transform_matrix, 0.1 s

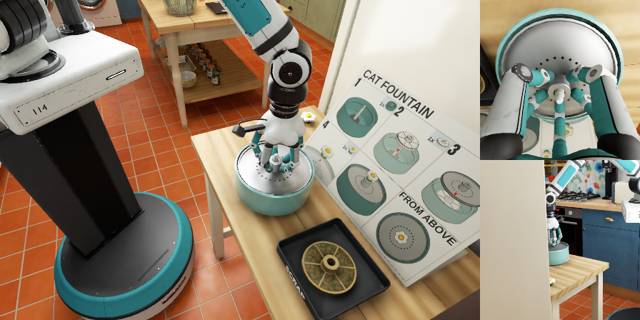R 568 247 99, 0 0 -100, 0 100 0, 38, tips 0 -28 146, 26 -8 145, 15 21 146, -16 21 146, -26 -8 146. Base. Camera 761 -185 573, -40 58 -71, 81 58 2
matrix: -1.000 0.002 -0.002 0.568 0.002 1.000 0.000 0.247 0.002 0.000 -1.000 0.099; gripper: 0.038; thumb: 0.000 -0.028 0.146; index: 0.026 -0.008 0.145; middle: 0.015 0.021 0.146; ring: -0.016 0.021 0.146; little: -0.026 -0.008 0.146
base: 0.000 0.000 0.000

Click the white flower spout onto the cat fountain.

matrix: -1.000 0.002 -0.001 0.568 0.002 1.000 0.001 0.247 0.001 0.000 -1.000 0.099; gripper: 0.061; thumb: 0.000 -0.040 0.146; index: 0.038 -0.012 0.146; middle: 0.023 0.032 0.146; ring: -0.023 0.031 0.146; little: -0.037 -0.012 0.146
base: 0.000 0.000 0.001
